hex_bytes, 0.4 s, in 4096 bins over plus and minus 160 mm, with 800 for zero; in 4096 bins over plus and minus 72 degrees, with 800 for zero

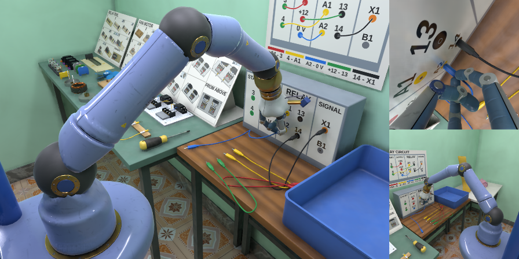R 258 493 841, 31 92 23, -73 39 -56, 16, tips 0 28 101, 7 7 143, -7 7 143. Base. Camera 582, -1 50 86, 100 2 0

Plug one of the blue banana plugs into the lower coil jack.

8007C5816800800800F9C8007FF7F4800800800800800800800800800
